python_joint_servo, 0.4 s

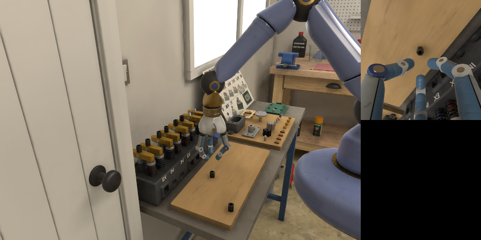R joints 16 36 35 110 -30 44 33, 488 86 108, 0 -1 -100, 100 6 0, 26, tips 0 -21 147, 19 10 147, -18 10 146. Torso joints 578. Base. Camera 141 823 594, 49 -77 -40, -85 -52 -3
arm.servo_j([0.281, 0.627, 0.612, 1.919, -0.522, 0.760, 0.576])
arm.gripper.move(0.026)
arm.move_thumb(0.000, -0.021, 0.147)
arm.move_index(0.019, 0.010, 0.147)
arm.move_middle(-0.018, 0.010, 0.146)
torso.move(0.578)
base.move(0.000, 0.000, 0.000)

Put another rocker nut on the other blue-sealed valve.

arm.servo_j([0.257, 0.659, 0.586, 1.934, -0.553, 0.716, 0.587])
arm.move_middle(-0.018, 0.011, 0.147)
